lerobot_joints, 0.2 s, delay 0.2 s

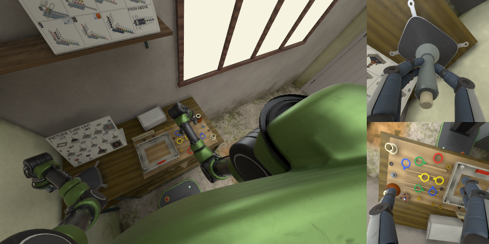R joints -7 3 109 -43 -104 -120, 461 -247 1055, -14 -6 -99, -35 94 0, 126, tips 0 -75 146, 12 74 147, -12 74 147. L joints 35 22 74 -40 -95 -93, 469 574 998, 0 0 -100, -58 81 0, 17, tips 0 18 145, 12 -15 146, -12 -17 146. Torso joints 817. Base. Camera 97 -26 1807, 47 -23 -85, -43 -90 0
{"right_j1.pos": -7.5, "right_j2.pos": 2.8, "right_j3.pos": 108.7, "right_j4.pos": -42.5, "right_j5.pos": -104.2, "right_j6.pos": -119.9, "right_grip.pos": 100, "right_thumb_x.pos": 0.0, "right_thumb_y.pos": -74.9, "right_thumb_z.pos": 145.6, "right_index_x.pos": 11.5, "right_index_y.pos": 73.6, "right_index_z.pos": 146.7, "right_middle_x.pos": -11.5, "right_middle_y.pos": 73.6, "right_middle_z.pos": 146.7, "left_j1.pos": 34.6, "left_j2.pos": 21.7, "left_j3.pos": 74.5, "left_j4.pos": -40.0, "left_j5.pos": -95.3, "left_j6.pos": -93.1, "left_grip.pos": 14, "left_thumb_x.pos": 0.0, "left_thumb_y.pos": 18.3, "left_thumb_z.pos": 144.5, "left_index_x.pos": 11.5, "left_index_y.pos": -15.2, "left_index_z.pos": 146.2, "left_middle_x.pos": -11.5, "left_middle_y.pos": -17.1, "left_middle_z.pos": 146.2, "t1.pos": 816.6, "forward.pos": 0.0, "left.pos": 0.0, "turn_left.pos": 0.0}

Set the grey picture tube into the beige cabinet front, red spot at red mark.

{"right_j1.pos": -7.2, "right_j2.pos": 2.4, "right_j3.pos": 109.1, "right_j4.pos": -42.4, "right_j5.pos": -104.0, "right_j6.pos": -120.0, "right_grip.pos": 100, "right_thumb_x.pos": 0.0, "right_thumb_y.pos": -74.8, "right_thumb_z.pos": 145.6, "right_index_x.pos": 11.5, "right_index_y.pos": 73.6, "right_index_z.pos": 146.8, "right_middle_x.pos": -11.5, "right_middle_y.pos": 73.6, "right_middle_z.pos": 146.8, "left_j1.pos": 33.6, "left_j2.pos": 16.6, "left_j3.pos": 83.7, "left_j4.pos": -38.9, "left_j5.pos": -90.0, "left_j6.pos": -105.6, "left_grip.pos": 2, "left_thumb_x.pos": 0.0, "left_thumb_y.pos": -13.6, "left_thumb_z.pos": 126.6, "left_index_x.pos": 11.5, "left_index_y.pos": 8.8, "left_index_z.pos": 134.3, "left_middle_x.pos": -11.5, "left_middle_y.pos": 8.8, "left_middle_z.pos": 134.2, "t1.pos": 817.2, "forward.pos": 0.0, "left.pos": 0.1, "turn_left.pos": 0.0}
